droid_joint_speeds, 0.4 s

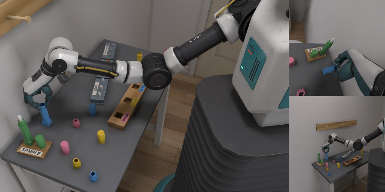R joints 47 2 63 11 -72 -16, 672 -219 116, 0 -1 -100, 97 26 0, 13, tips 15 30 124, 24 57 125, 6 59 125, -10 40 62, -21 39 56. Torso joints 343. Base. Camera 452 479 833, -15 -69 -71, -99 16 5

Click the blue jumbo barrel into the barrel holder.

[-0.11, 0.09, 0.66, -0.03, -0.52, 0.24, 1.00, 0.002, 0.003, 0.000, 0.000, 0.000, 0.000, 0.000, 0.000, 0.000, -0.002, 0.002, -0.006, -0.001, 0.003, -0.005, 0.000, 0.000, 0.000, 0.000]
